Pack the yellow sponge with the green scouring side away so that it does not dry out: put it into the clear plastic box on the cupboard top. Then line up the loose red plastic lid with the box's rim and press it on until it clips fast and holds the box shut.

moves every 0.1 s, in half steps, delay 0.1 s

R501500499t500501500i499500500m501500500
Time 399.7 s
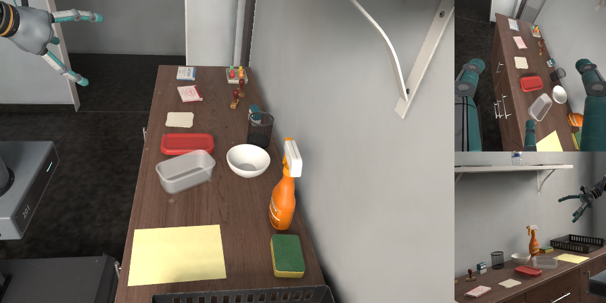C538 R419574430545554571586495449142t500418647i571541647m429541647e318519405

R514506491499502501500t500505500i496498500m504498500
R532514481497506500500
R562528463494510500500t500504500i496498500m504498500
R587542445490516502500t500503500i497498500m503498500
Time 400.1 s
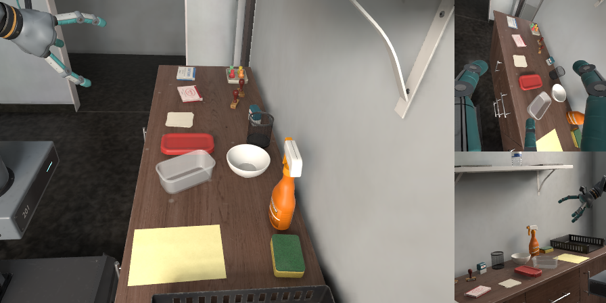C538 R424577428547555569585494447138t500423647i566538647m434538647e322518404

R605554432487520502500t500503500i497498500m503498500
R615562425487522502500t500503500i497498500m503498500
R619566421484522502500t500501500i501500500m499500500
R622566421484524502500t500506502i491495502m509495502
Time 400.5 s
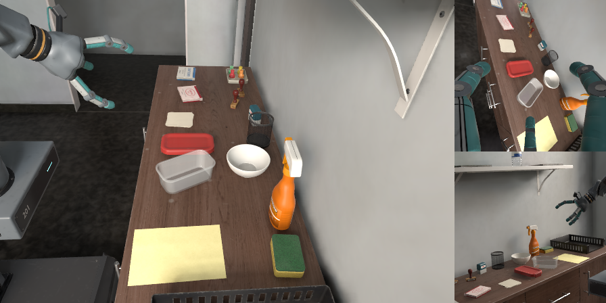C538 R443587415553561559578491438130t500427647i563536647m437536647e342513399

R622566421484524502500t500501500i500500499m500500499
R621564422484524502500t500506501i490494502m510494502
R621566422484524502500t500498499i502501499m498501499
R621566422484524502500t500498499i503502499m497502499
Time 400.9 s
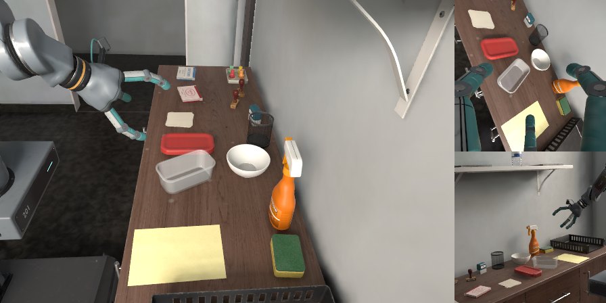C538 R467600400560567544568486428120t500430648i558533648m442533648e364514392

R621566422484524502500
R621564422484524502500
R621564422483524500500
R621566422483524500500
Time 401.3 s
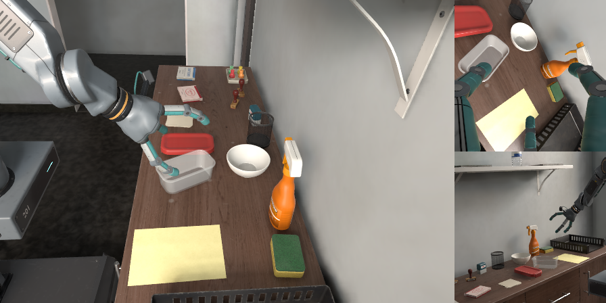C538 R485611388563571531560481422127t500428647i562536647m438536647e385519386

R621566422486524500500
R621566422486524500500
R621564422486524500500
R622564424484524502500
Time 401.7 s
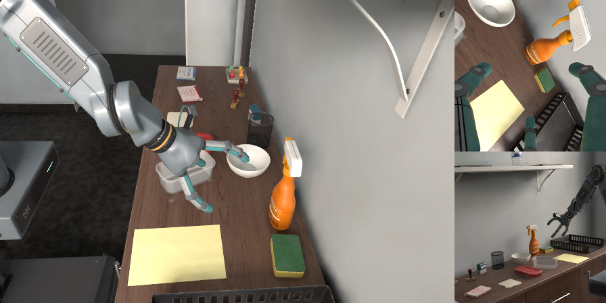C538 R506623374566574516549475417127t500428647i562536647m438536647e404529381

R621564431486522500500
R620566438487520499500
R611570452489516497500
R604572468
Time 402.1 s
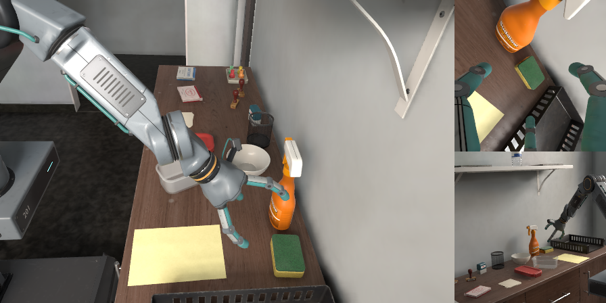C538 R526635362566575503540469414127t500428647i562536647m438536647e422544377

R586566484
R568556494
R542536500499502499500
hold
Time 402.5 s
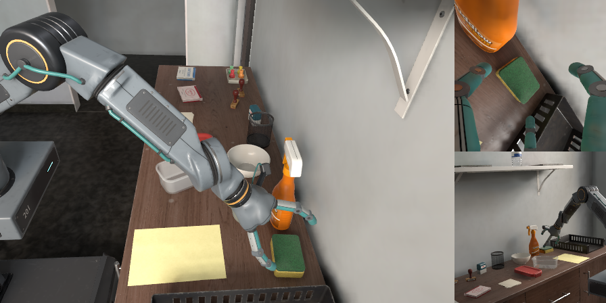C538 R539646360566575501538467413127t500428647i562536647m438536647e432558376

hold
R500496500
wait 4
R497496500
hold
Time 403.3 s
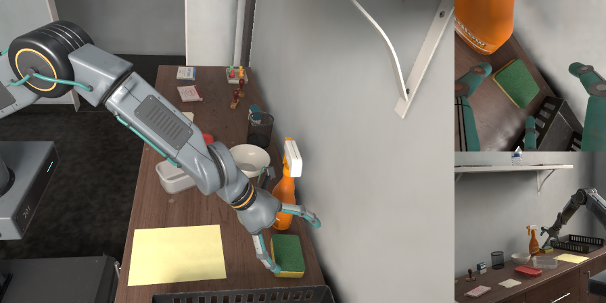C538 R540647360567575500537467413127t500428647i562536647m438536647e433559376

hold
hold
R509508503
R517520505
R528534508
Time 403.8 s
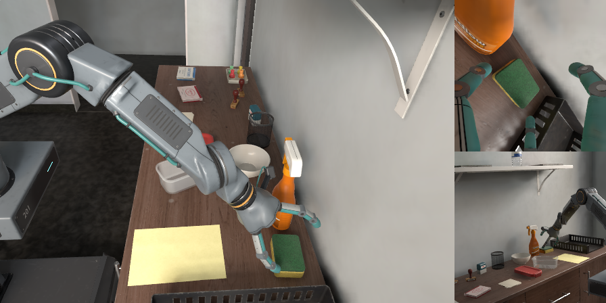C538 R541647360567575500537467413127t500428647i562536647m438536647e434560376

R533538507
R531534505
R525526503
R516514501
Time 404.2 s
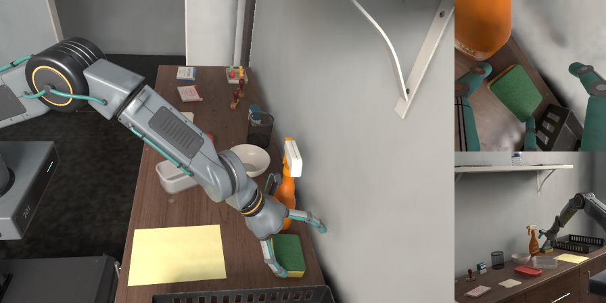C538 R546654362566575500537467413128t500428647i562536647m438536647e438568377

hold
R501500499500500497500
hold
R499498499
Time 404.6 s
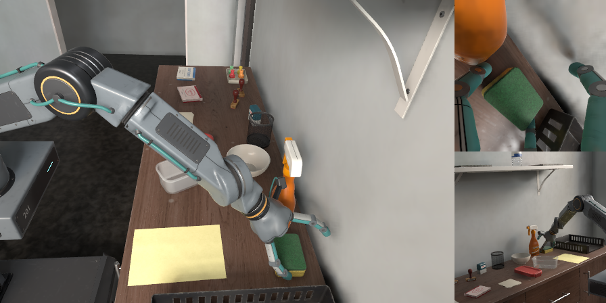C538 R548655362567574500537467413128t500428647i562536647m438536647e439569376

hold
Rt500509500m507495500
Rt500516502m514492502
Rt500516502m514492502
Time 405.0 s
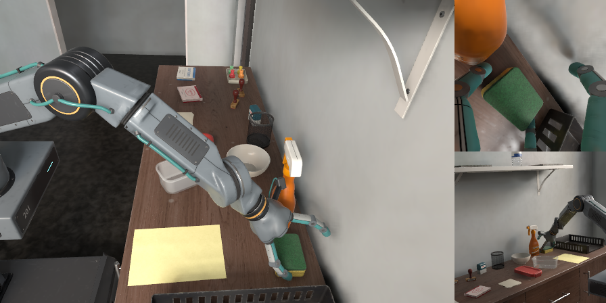C538 R548655362567574500537466413121t500433647i562536647m442534647e439569376

Rt500513500m512493500
Rt500509499m509494499
Rt500508499m507495499
Rt500506499
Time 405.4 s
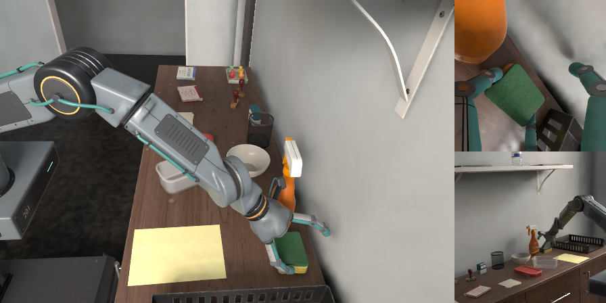C538 R548655362567574500537466413104t500446648i562536647m453528647e439569376

Rm504496499
hold
hold
hold
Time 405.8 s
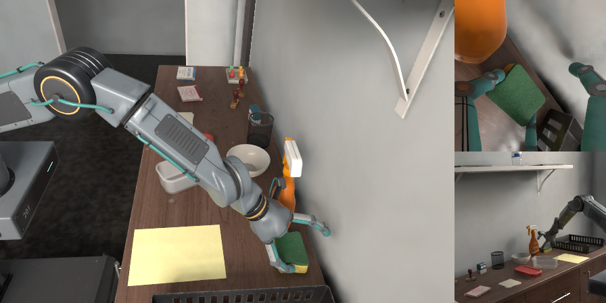C538 R548655362567574500537466413102t500449647i562536647m455528647e439569376

R486482500
R469466500
R443442501
R422430502501502501500
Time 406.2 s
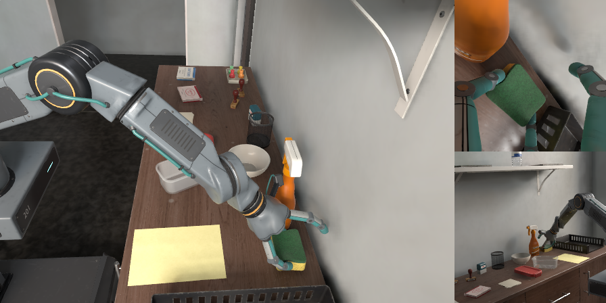C538 R544651362567574500537466413102t500449647i562536647m455528646e436563377

R408420511504504504500
R401422524510508507500
R407440543516516510500
R419462557521522515500
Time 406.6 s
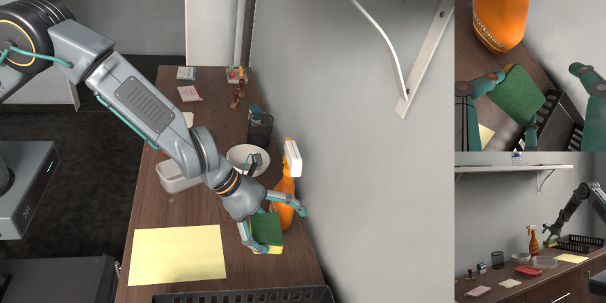C538 R526637366565576500532473409102t500449647i562536647m455528646e424546379

R433480569524526518500
R443490570526528520500
R446492573523528520500
R447494574521530521500
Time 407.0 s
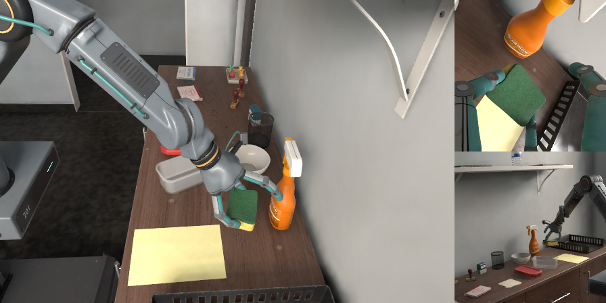C538 R517636377557582502521488403102t500449647i562536647m455528646e418538386

R444494577520532522500
R441494583520534525500
R437494587516538527500
R434494593512540528500
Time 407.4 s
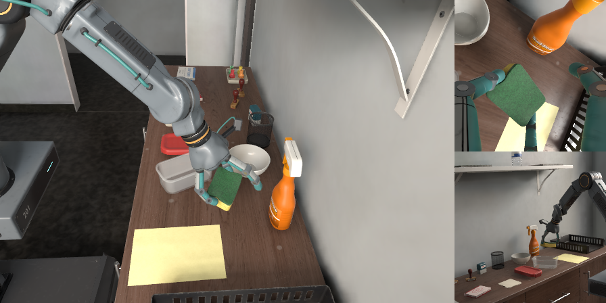C538 R507635391545589501502501400102t500449647i562536647m455528646e413534393

R430494600505544530500
R425494605499548530500
R422498608490552530500
R423502604485554527500
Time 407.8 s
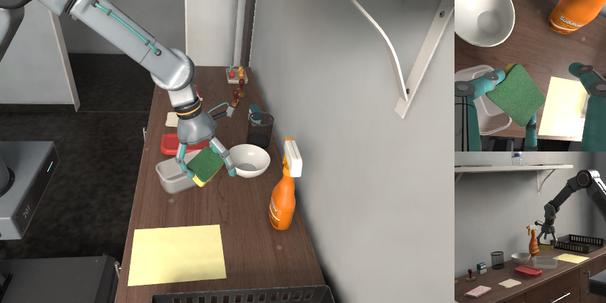C538 R493635409528596491474499403102t500449647i562536647m455528646e410532404

R436508586483548520500
R451512564485536513500
R471510536490522507500
hold
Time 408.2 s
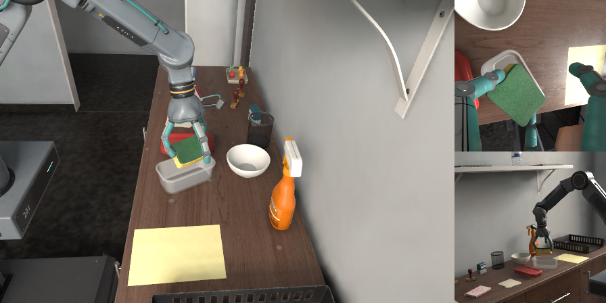C538 R484637421515596477453487413102t500449647i562536647m455528646e411534415

hold
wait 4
R500500497
hold
hold
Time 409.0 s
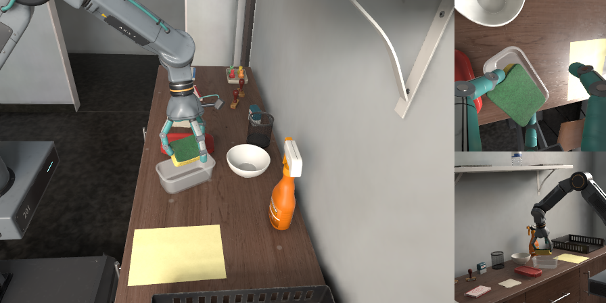C538 R483637421514596476452486414102t500449647i562536647m455528646e411535415

hold
R499514499
R499530499
R499550499
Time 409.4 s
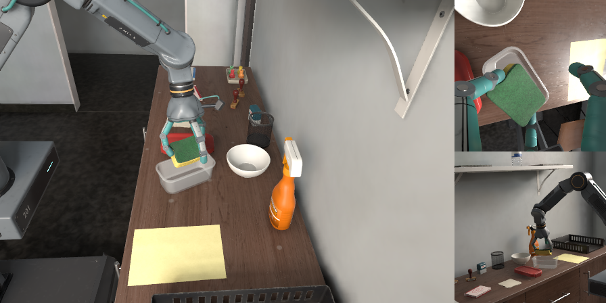C538 R483639421514596476452486414102t500449647i562536647m455528646e412535415

R500560500
R499562499
R499558499
R499546499
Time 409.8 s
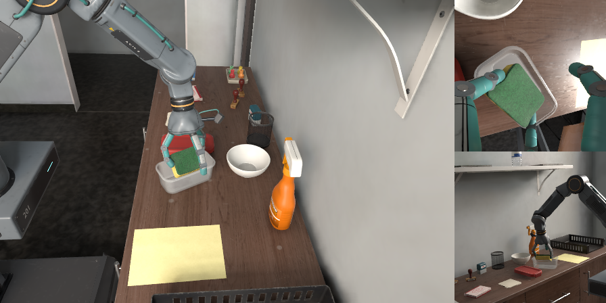C538 R483650421514596476452486414102t500449647i562536647m455528646e416540417

R499536499
R499520499
R499510499
hold
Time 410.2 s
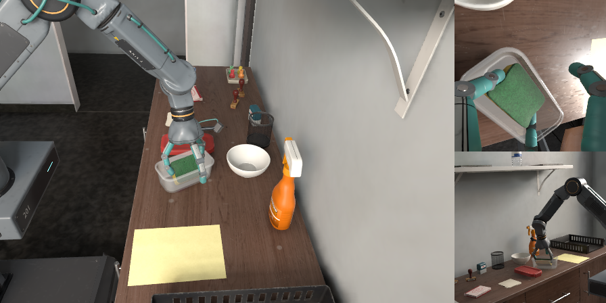C538 R483655421514596476452486414102t500449647i562536647m455529646e418542418

hold
hold
Rt500484500m488504500
hold
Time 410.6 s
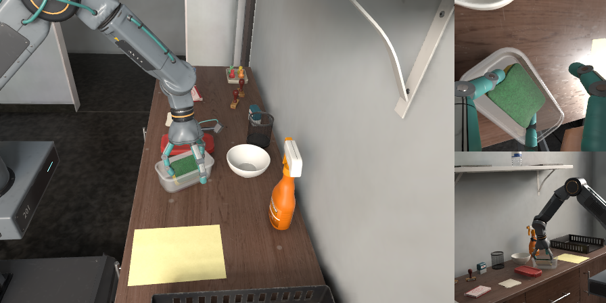C538 R483655421514596476452486414106t500445647i562536647m452530647e418542418

Rt500486499m489504500
Rt500493499m494503500
Rt500493499
Rt500496500m498501500
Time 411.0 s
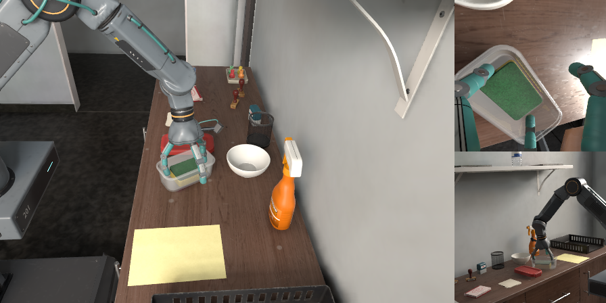C538 R483655421514596476452486414124t500430647i562536647m441534647e418542418

Rt500500499
Rt500503500m498501500
Rm499501500
hold
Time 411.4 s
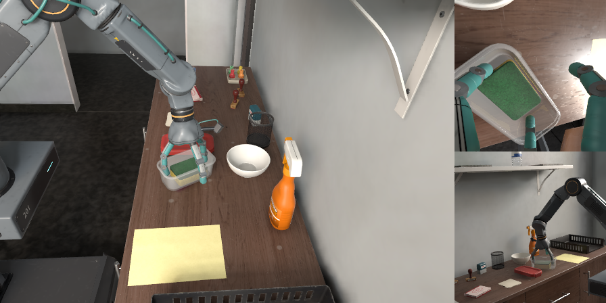C538 R483655421514596476452486414124t500431646i562536647m440535647e418542418

Rt500500501
Rt500499500
hold
R499494499
R499478499
R499454501501498499500
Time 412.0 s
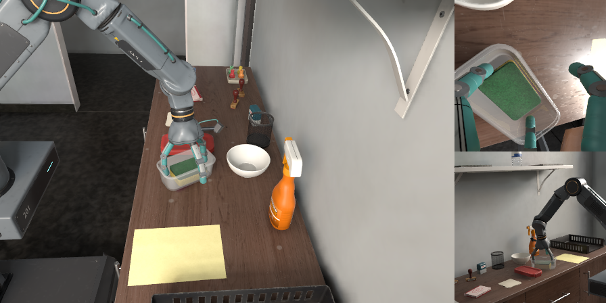C538 R483654421514596476452486414124t500431646i562536647m440535647e418541417

R497422506506494500500
R493402516511488500500
R489412528524476498500
R486438543534462494500
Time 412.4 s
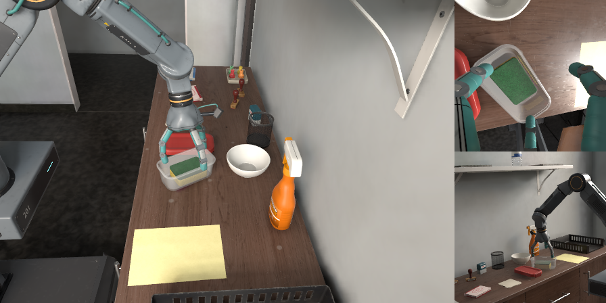C538 R482640424516597483457492410124t500431646i562536647m440535647e410534414

R486468551538454487500
R489484557535454481500
R489494557529456476500
R492496557524458470500
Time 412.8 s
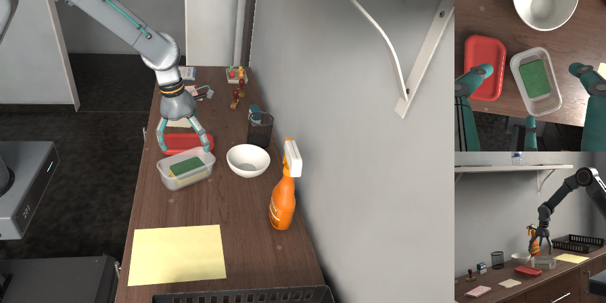C538 R481636434526596510484514402125t500431646i562536647m440535647e403529411

R491498555517460466500
R491498555508464463500
R491498555498466462500
R491498555491468460500
